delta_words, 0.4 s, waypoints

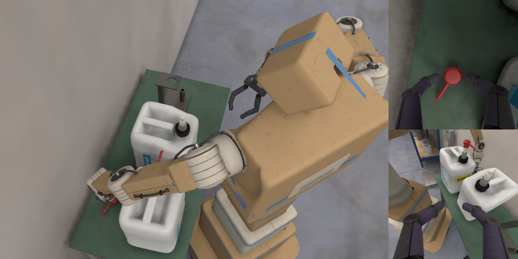R 208 1085 736, -54 61 -58, -75 -5 66, 36, tips 0 -26 146, 0 26 146. L -277 1441 521, -1 98 18, 100 -1 7, 55, tips 0 36 146, 0 -35 147. Base. Camera 2072, 4 86 51, 100 -4 0

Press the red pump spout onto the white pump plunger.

R right 0 close 1t500500500i500500500 L down 5 tipaway 0 open 1t500500500i500500500 B500500500
